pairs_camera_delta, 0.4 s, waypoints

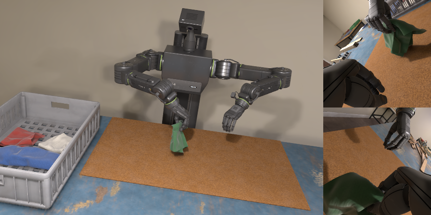R 86 90 1471, -10 92 38, 99 11 -1, 0, tips 12 29 105, 18 42 106, 1 42 106, -10 38 102, -24 40 92. L 298 95 1506, -18 92 34, 71 -12 70, 5, tips 13 -30 105, 17 -47 106, 3 -48 105, -10 -48 103, -23 -50 92. Base. Camera 807, 10 -90 -41

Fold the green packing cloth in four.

R: position x=+1 y=-26 z=-12 rotation rx=-1.6 ry=+2.2 rz=+1.0 thumb thumb_x=+3 thumb_y=+27 thumb_z=-12 index index_x=-3 index_y=-14 index_z=-7 middle middle_x=+3 middle_y=-9 middle_z=-5 ring ring_x=+0 ring_y=+0 ring_z=+0 little little_x=+0 little_y=+0 little_z=+0 | L: position x=+0 y=+0 z=+1 rotation rx=+0.1 ry=+0.3 rz=-0.1 grip=+1 thumb thumb_x=+0 thumb_y=+0 thumb_z=+0 index index_x=+0 index_y=-1 index_z=+0 middle middle_x=+0 middle_y=+0 middle_z=+0 little little_x=+0 little_y=+0 little_z=+0 | base forward=+0 left=+0 turn_left=+0.0
